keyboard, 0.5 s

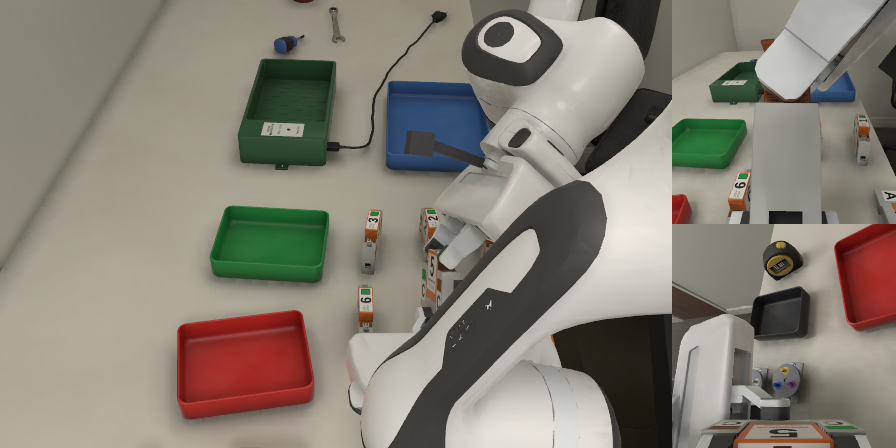R 112 497 536, -65 59 -48, -10 56 82, 44. L 108 550 488, -7 8 99, 100 7 7, 18. Camera 717, 0 65 76, 100 0 0

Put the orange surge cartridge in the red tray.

R> r9 w7 x10 L> f5 s4 x17
